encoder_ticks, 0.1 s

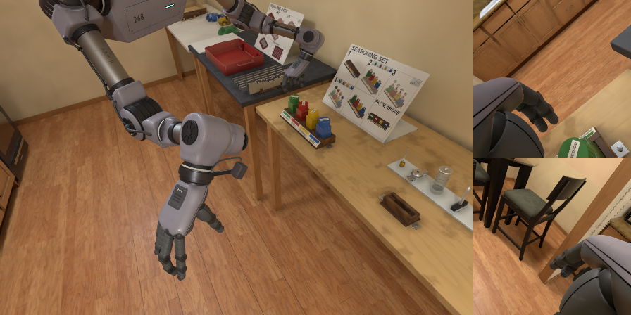R joints 31 5 74 -35 -96 85, 576 -420 323, 13 -4 -99, -2 -100 3, 96, tips 15 -12 123, 26 105 124, 5 106 125, -16 106 122, -40 102 103. L joints -7 47 85 74 -98 -127, 272 502 156, 6 6 -100, 54 84 8, 61, tips 16 -8 124, 24 -84 126, 5 -84 125, -11 -40 64, -27 -38 57. Torso joints 779. Base. Camera 872 -585 809, -53 55 -64, 79 60 -13
2403,2100,2885,1650,961,3018,96,15,-12,123,26,105,124,5,106,125,-16,106,122,-40,102,103,1965,2579,3017,2885,930,602,61,16,-8,124,24,-84,126,5,-84,125,-11,-40,64,-27,-38,57,779,0,0,2048

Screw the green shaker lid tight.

2403,2100,2885,1649,961,3019,96,15,-12,123,26,105,124,5,106,125,-16,106,122,-40,102,103,1846,2709,3188,2980,1037,712,71,15,-4,124,25,-90,126,5,-90,126,-11,-40,65,-27,-38,58,779,0,0,2048
